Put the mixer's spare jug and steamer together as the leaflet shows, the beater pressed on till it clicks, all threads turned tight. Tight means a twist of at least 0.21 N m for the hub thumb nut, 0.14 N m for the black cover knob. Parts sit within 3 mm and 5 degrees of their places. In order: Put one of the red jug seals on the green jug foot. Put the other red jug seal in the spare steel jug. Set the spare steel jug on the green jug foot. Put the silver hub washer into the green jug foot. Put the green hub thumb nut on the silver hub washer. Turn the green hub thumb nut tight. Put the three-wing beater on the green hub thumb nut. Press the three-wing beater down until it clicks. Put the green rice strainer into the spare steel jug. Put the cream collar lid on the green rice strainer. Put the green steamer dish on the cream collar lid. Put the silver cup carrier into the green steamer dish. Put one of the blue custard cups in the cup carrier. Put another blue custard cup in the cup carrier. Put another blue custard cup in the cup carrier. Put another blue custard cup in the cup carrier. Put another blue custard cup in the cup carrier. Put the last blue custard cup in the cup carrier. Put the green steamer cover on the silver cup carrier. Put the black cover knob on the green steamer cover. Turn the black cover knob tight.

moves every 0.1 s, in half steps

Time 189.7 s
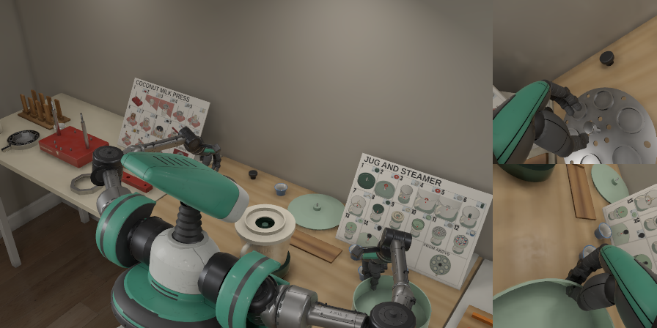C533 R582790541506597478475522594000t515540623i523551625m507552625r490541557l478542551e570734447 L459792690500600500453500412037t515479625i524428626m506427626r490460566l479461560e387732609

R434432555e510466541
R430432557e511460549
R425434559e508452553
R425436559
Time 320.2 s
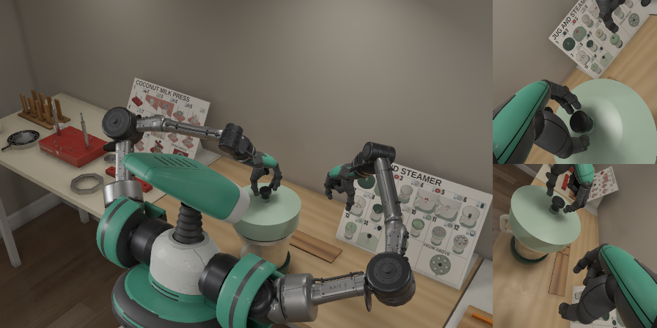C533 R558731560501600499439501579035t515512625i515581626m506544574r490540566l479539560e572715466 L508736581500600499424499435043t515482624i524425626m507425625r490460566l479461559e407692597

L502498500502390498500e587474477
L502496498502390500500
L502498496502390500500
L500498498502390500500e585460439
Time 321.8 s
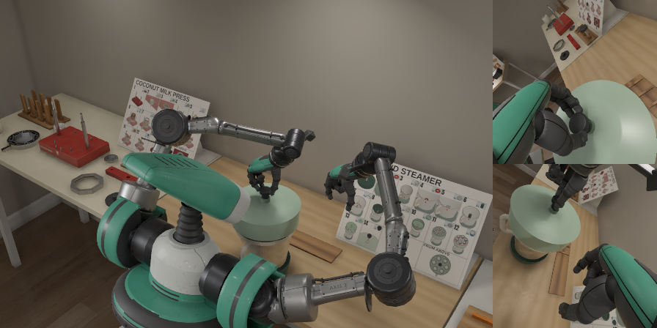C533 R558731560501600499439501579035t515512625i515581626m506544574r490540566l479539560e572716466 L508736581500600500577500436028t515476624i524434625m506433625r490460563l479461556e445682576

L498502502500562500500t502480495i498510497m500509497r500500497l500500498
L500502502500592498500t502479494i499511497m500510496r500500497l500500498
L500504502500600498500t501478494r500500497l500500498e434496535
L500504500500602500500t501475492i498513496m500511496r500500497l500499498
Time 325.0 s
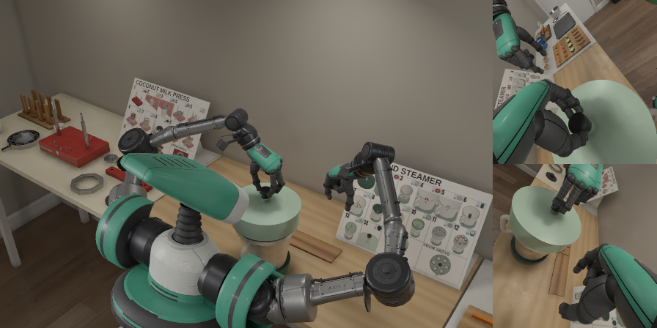C533 R557731559501600499439501579035t515512625i515581626m506544574r490540566l479539560e572716466 L508737580501600501417500556026t516476624i525435625m506434624r490457556l478458551e413718611

L504530502498534502500
L504530502498534504500
L506530503500528504500
hold
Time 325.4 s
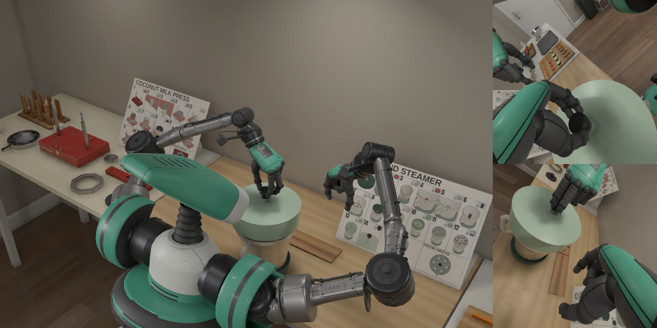C533 R557731559501600499439501579035t515512625i515581626m506544574r490540566l479539560e572716466 L508737580501600501430500572026t517476624i525435625m506435624r490457556l478458551e418721611

hold
hold
L504528502498508502500
L502528502498520502500
L502530502500530504500
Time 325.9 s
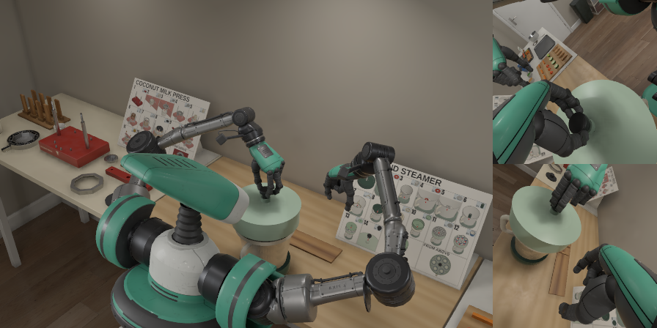C533 R557731559501600499439501579035t515512625i515581626m506544574r490540566l479539560e572716466 L508737580502600500435501576026t517476624i525435625m505435624r490457556l478458551e419721612

L502530502500532504500
L502528502500534502500
L502528502500534502500
L504528500500534504500
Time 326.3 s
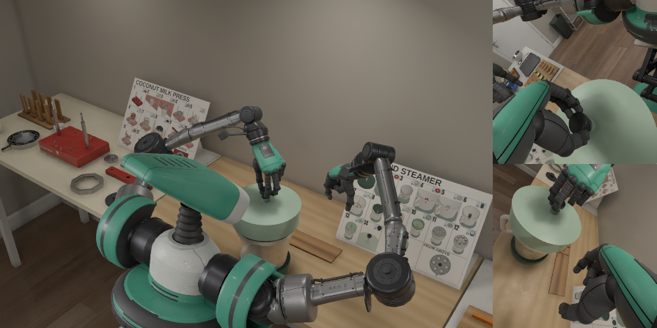C533 R557731559501600499439501579035t515512625i515581626m506544574r490540566l479539560e572716466 L508737580502600501454500589026t518476624i524435625m505435623r490457556l478458551e425723611

L504528500500532504500
L502528500498526502500
L502528502498516502500
hold
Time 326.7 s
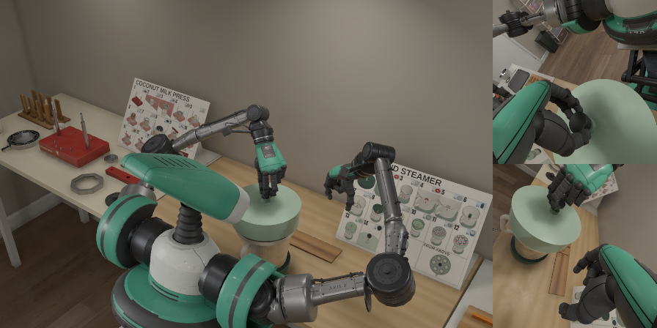C533 R557731559501600499439501579035t515512625i515581626m506544574r490540566l479539560e572716466 L508737580502600500469500595026t521476624i524435625m505436623r490457556l478458551e429724611

hold
hold
L502528502500514502500
L504528502500526502500
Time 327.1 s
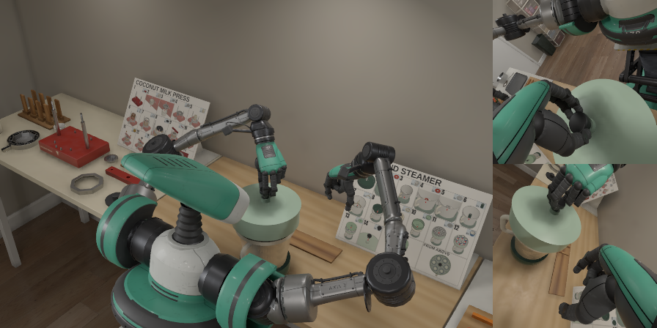C533 R557731559501600499439501579035t515512625i515581626m506544574r490540566l479539560e572716466 L508737580502600500474500597025t522475624i524434625m505436623r490457556l478458551e430724611

L504528502500532504500
L504528502500534504500
L504526500500534502500
L504526500500534502500
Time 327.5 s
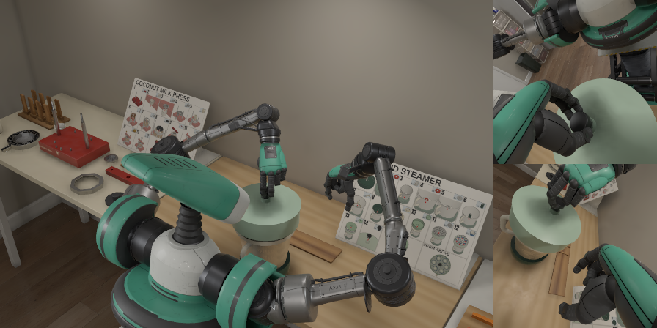C533 R557731559501600499439501579035t515512625i515581626m506544574r490540566l479539560e572716466 L509737580501600501496499600025t525475623i524434625m505437623r490457556l478458551e437724609

L502528502500534502500
L502528502500532502500
L502526502500522502500
hold
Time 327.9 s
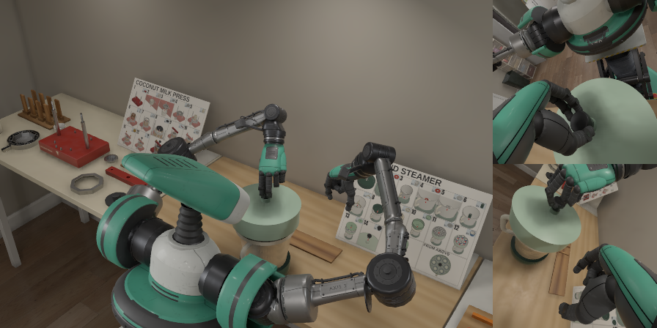C533 R558731559501600499439501579035t515512625i515581626m506544574r490540566l479539560e572716466 L509737580501600501513499599024t528475623i524434625m505439622r490457556l478458551e442724607

L502526504498504502500
hold
L502526504498500502500
L502526504500488502500
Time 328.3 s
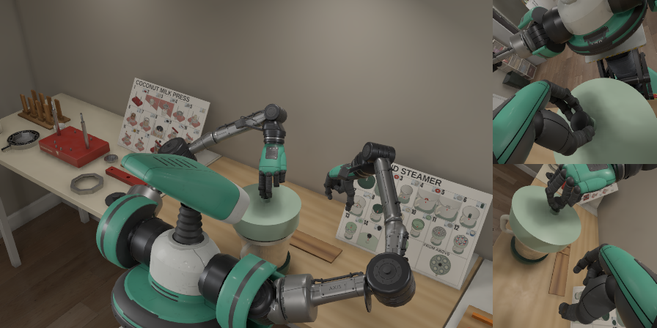C533 R557731559501600499439501579035t515512625i515581626m506544574r490540566l479539560e572716466 L509737580501600501512499599024t528475623i524434625m505439622r490457556l478458551e442725607

L502526504500474502500
L502526504498470502500
L502524504498474502500e468510513
L504516502498486502500
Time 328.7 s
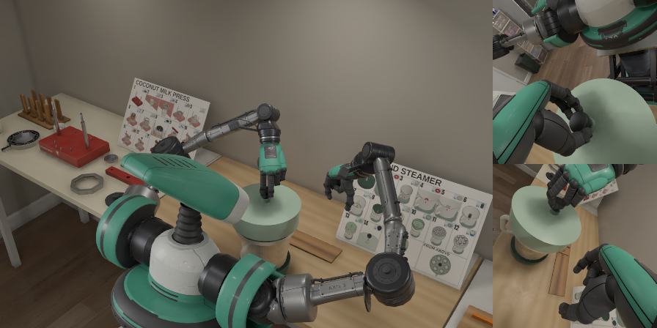C533 R557731559501600499439501579035t515512625i515581626m506544574r490540566l479539560e572716466 L509737580501600501492499600025t523475623i525434625m505436623r490457556l478458551e437725609

L504508502t496478494i498511497m501507498
L504506500t499493499i499504499m500503499
Lt501501500i499500500m500501500
Lt501501500i500499500m499500500
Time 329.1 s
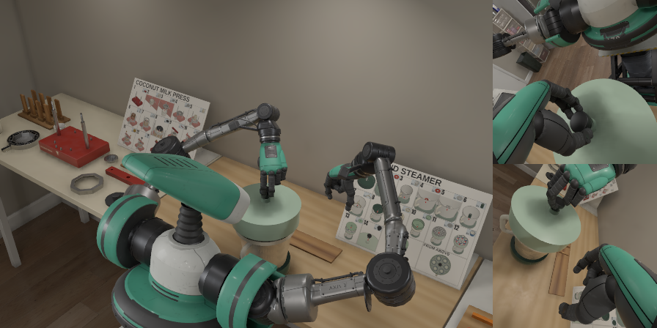C533 R558731559501600499439501579035t515512625i515581626m506544574r490540566l479539560e572716466 L509737580501600500492500600028t524477624i525432626m505435624r490457556l478458551e437724609

Lt500502500i500499500m500499500
Lt500502500i500498500m500498500
Lt498505500i500494500m500494500r500501501l500501501
Lt494505500i499493499m501492500r500501502
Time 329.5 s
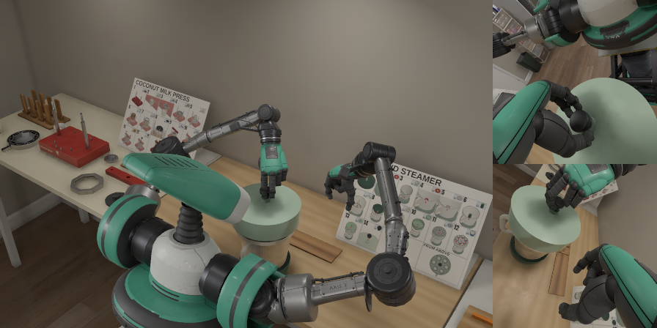C533 R558731560501600499439501579035t515512625i515581626m506544574r490540566l479539560e572716466 L509738580500600500492500600037t524481624i525427626m505431624r490457556l478459551e437725609

Lt493503500m501493501r500502506l501502505
Lt494500500i499499500r500501504l501501504
Lm500498501r500503504
Lt498499501m500499501r500502504l500500502
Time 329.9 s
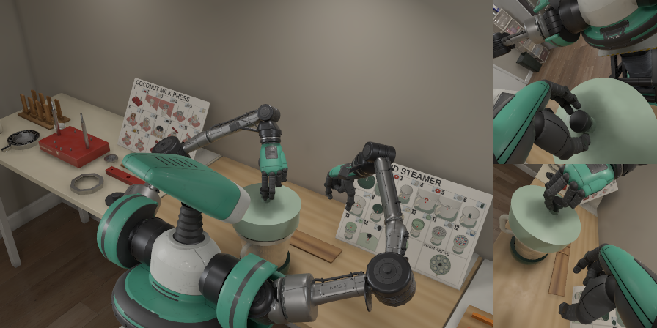C533 R558731560501600499439501579035t515512625i515581626m506544574r490540566l479539560e572716466 L509738580500600500492500600042t517482624i524425625m506425625r490460562l479460555e437725609

hold
Lt499500500l500500502
Lr500499501l500500502
L498500500r500499501
L494496501r500499501l500500502
L490490503l501500501
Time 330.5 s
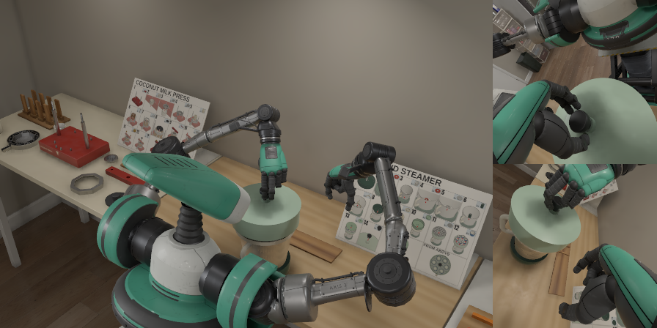C533 R558731560501600499439501579035t515512625i515581626m506544574r490540566l479539560e572716466 L509737581500600500492500600042t516482624i524425625m506425625r490460566l478461559e437725609

hold
hold
hold
L500500500t499496500i500505500m500505500
hold
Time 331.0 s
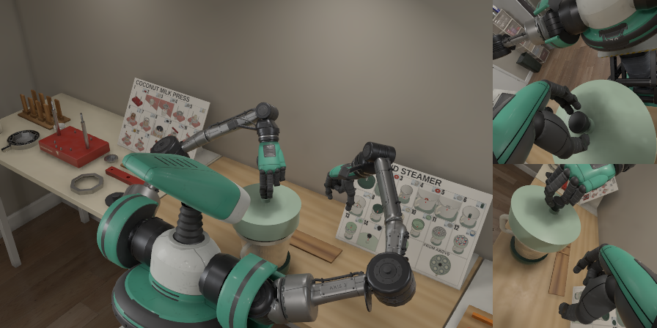C533 R558731560501600499439501579035t515512625i515581626m506544574r490540566l479539560e572716466 L508736581500600500492500600040t515481624i524426625m506426625r490460566l479461559e436724609

Lt500496500i500505500m500505500
Lt500496500i500505500m500505500
Li500505500m500505500
Lt500496500i500502500m501500500
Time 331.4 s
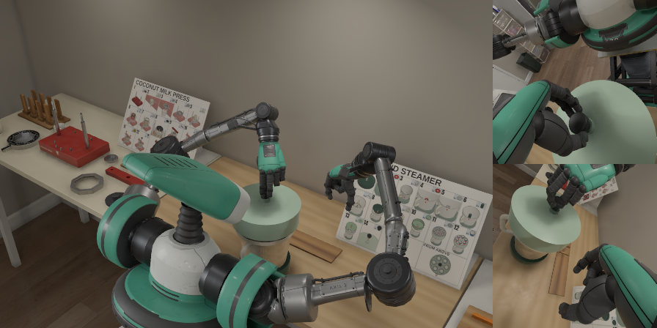C533 R558731560501600499439501579035t515512625i515581626m506544574r490540566l479539560e572716466 L508736581500600500492500600030t515477624i524432626m506431626r490460566l479461559e436724609

Lm500502499
Lt501491498i499504499m500505498r500500498l500500498
Lt501487497i499507498m500508497r500500497
Lt501487497r500500497l500500497
Lt501486497i499509498m500509497r500500497
L498500498i499508498r500500497l501499498
